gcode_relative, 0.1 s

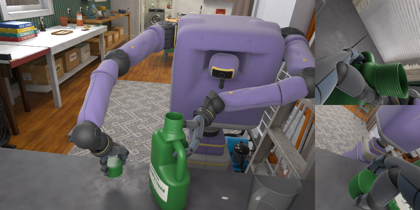R 520 -367 77, 0 0 -100, -86 50 0, 49, tips 16 6 105, 26 72 107, 7 72 107. L 528 -181 216, 39 -92 0, -75 -32 58, 75, tips 16 0 107, 26 -91 106, 7 -91 106. Camera 1070 -185 579, -89 -8 -44, -11 99 4

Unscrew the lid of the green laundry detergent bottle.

T1 G91 G1 X0.0 Y-0.4 Z-11.2 A0.0 B0.0 C0.0 S34.6
T2 G91 G1 X0.0 Y0.0 Z0.0 A0.0 B0.0 C0.0 S60.2
